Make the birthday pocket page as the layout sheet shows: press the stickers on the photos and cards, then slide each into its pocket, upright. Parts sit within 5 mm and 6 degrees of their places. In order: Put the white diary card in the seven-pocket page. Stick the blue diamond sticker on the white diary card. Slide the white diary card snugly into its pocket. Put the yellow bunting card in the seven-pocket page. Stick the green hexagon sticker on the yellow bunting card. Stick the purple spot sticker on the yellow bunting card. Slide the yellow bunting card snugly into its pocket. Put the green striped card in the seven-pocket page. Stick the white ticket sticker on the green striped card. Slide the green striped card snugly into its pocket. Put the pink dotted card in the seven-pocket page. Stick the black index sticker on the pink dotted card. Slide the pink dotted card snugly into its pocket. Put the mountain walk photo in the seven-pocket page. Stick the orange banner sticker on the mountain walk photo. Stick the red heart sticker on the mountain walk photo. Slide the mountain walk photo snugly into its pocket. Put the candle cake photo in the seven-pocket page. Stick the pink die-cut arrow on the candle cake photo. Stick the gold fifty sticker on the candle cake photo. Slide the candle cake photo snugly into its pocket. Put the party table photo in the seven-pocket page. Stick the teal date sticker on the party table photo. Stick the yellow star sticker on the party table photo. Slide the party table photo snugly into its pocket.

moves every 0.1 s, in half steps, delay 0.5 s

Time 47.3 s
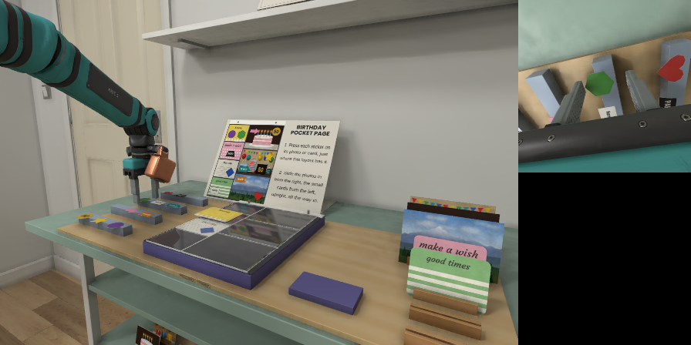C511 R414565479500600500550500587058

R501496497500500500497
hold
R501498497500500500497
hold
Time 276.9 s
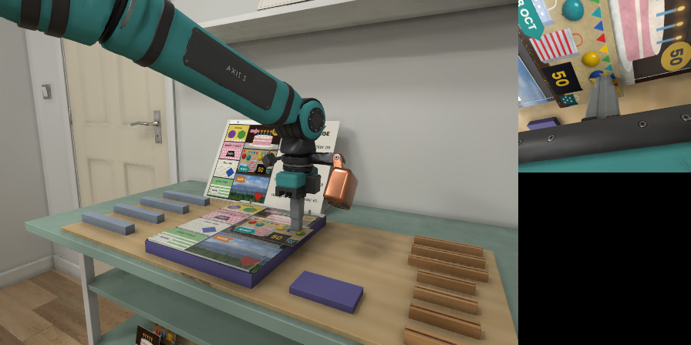C511 R522562413500600500552500586000

R497498488500500500540
R498498496500500500540
R497498499500500500540
R497496499500500500524
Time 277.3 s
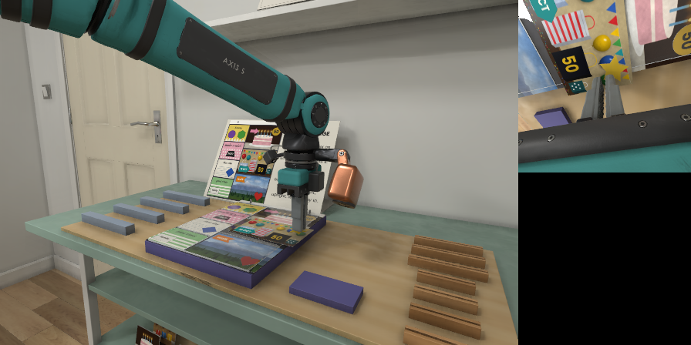C511 R522559406500600500552500585016

hold
hold
hold
hold
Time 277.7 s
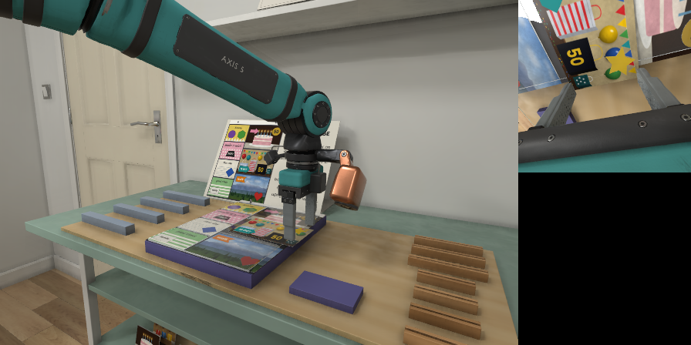C511 R523559404500600500552500585096

R499506498
R498514496
R498518496
R498518496
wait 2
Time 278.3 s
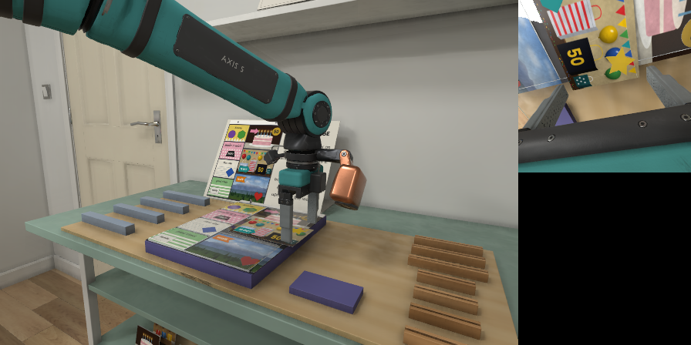C511 R522559404500600500552500585110

hold
R497498499499500498497
hold
R497498499499500498497
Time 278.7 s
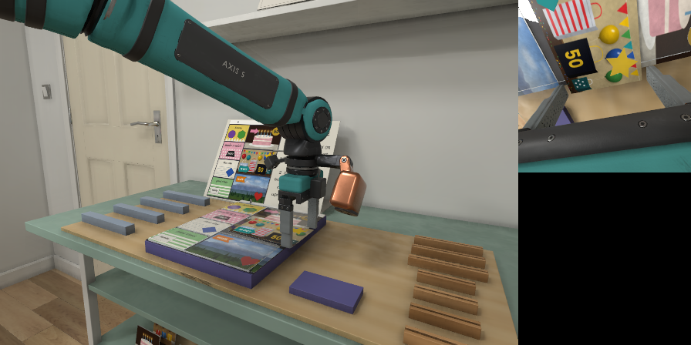C511 R523562404500600500552500585110

hold
R497498499500500500497
hold
R497496499500500500497
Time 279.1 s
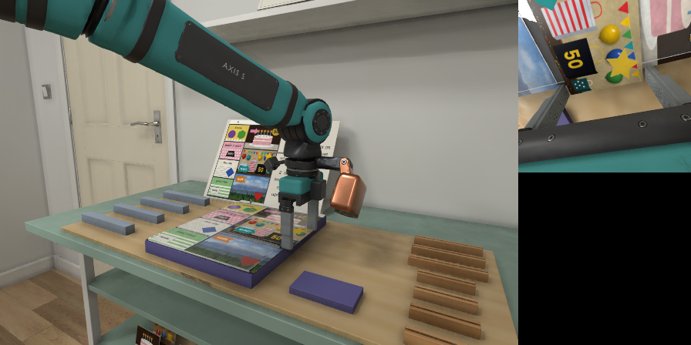C511 R523562404500600500552500585107

hold
hold
hold
R501496497
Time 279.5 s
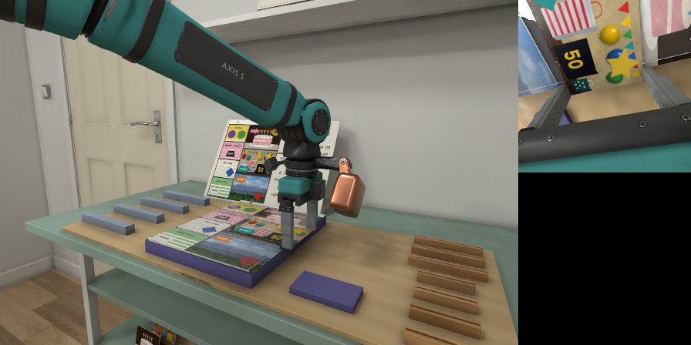C511 R522562404500600500552500585101

R509484492
R524472481
R549472463499500498500
R574480446498498496500
R595490432
R603494427498496495500
R601494427
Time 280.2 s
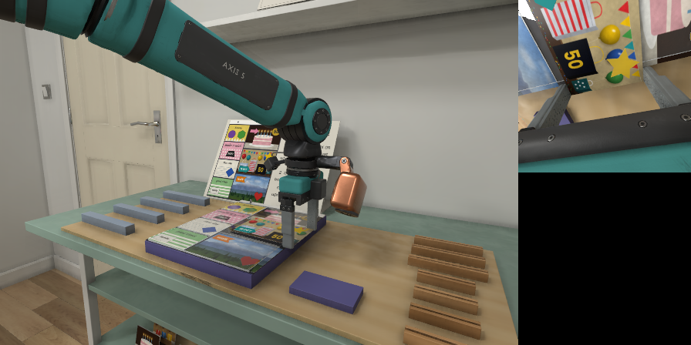C511 R523562403500600499552500585101

R591496434498498495500
R568502451
R542508466
R521508482
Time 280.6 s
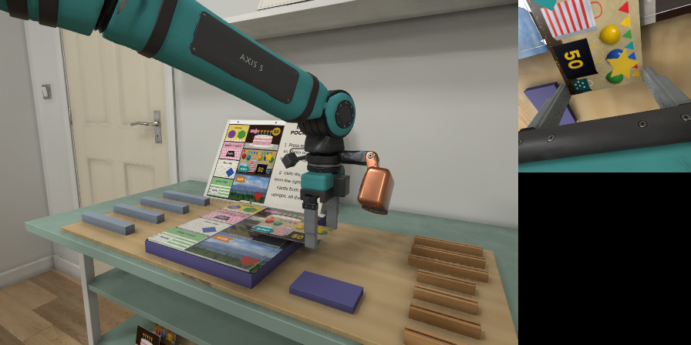C511 R534559396501600499551500586101

hold
hold
hold
hold
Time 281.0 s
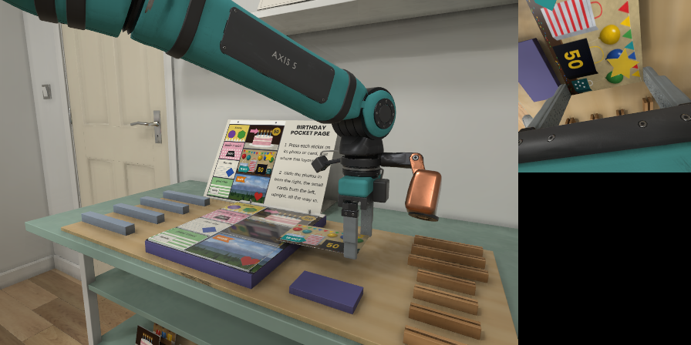C511 R548559386503600498550500586101

R497502499499498498500
R497506499
R497508499
R497508499
R494504501
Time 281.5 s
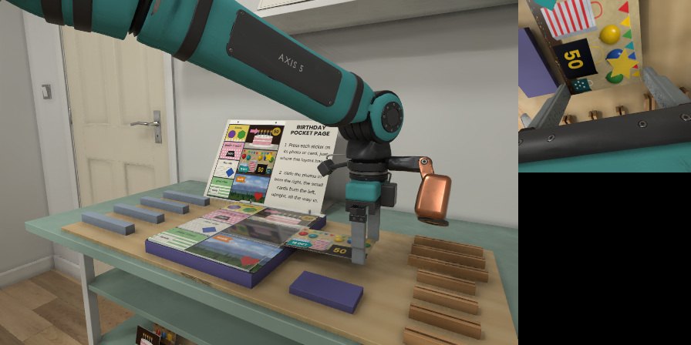C511 R550560385504600498550500586101

R490500502
R485498506
R478498510501500502500
R467500519
